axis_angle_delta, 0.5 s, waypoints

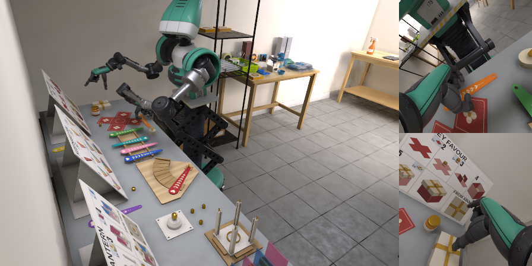R 513 -269 161, 30 -3 -95, 95 0 30, 72, tips 15 -12 123, 15 106 124, 6 44 75, -10 40 67, -21 39 59. L 297 -19 18, -2 0 -100, 100 6 -2, 20, tips 17 -23 106, 17 -71 107, 6 -44 74, -10 -40 66, -21 -39 60. Base. Camera 717 1381 747, -43 -76 -49, -88 47 6

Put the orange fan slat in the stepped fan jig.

right position: 0.0 0.0 0.0; gripper: 7.2; thumb: 0.0 0.0 0.0; index: 0.0 0.0 0.0; middle: 0.0 -0.1 0.0; ring: 0.0 0.0 0.0; little: 0.0 0.0 0.0
left position: 0.2 0.3 -2.4; rotation: -0.97 0.26 -0.02 0.5; gripper: 2.0; thumb: 0.0 0.0 0.0; index: 0.0 0.0 0.0; middle: 0.0 0.0 0.0; ring: 0.0 0.0 0.0; little: 0.1 0.0 -0.1
